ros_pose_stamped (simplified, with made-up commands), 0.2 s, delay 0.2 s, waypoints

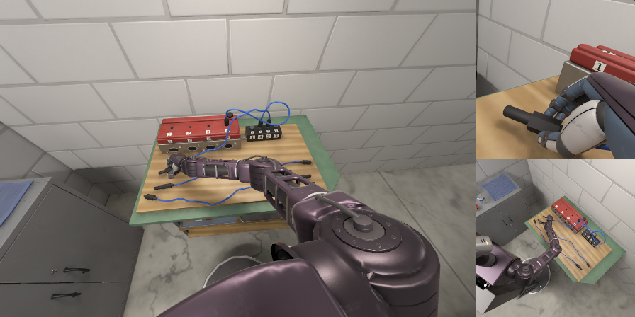R 616 66 48, 24 48 -84, 96 3 29, 15, tips 14 25 104, 20 53 105, 5 53 105, -8 34 50, -18 33 45. Base. Head -25 52. Camera 119 -33 645, 55 -26 -79, -43 -90 0
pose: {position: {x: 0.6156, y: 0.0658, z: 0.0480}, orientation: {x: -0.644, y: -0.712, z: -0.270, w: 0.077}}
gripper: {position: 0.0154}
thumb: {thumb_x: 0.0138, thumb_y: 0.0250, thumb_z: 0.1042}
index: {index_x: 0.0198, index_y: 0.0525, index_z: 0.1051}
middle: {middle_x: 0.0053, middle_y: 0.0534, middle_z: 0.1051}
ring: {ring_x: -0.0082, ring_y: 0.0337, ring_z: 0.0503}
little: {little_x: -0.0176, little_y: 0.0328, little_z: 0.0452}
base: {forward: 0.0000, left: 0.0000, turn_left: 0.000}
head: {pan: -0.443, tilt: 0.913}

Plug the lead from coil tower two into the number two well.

pose: {position: {x: 0.6257, y: 0.0565, z: 0.0944}, orientation: {x: -0.592, y: -0.775, z: -0.219, w: -0.020}}
gripper: {position: 0.0002}
thumb: {thumb_x: 0.0139, thumb_y: 0.0394, thumb_z: 0.1000}
index: {index_x: 0.0185, index_y: 0.0439, index_z: 0.1024}
middle: {middle_x: 0.0048, middle_y: 0.0453, middle_z: 0.1020}
ring: {ring_x: -0.0082, ring_y: 0.0337, ring_z: 0.0489}
little: {little_x: -0.0176, little_y: 0.0338, little_z: 0.0435}
base: {forward: 0.0000, left: 0.0005, turn_left: 0.000}
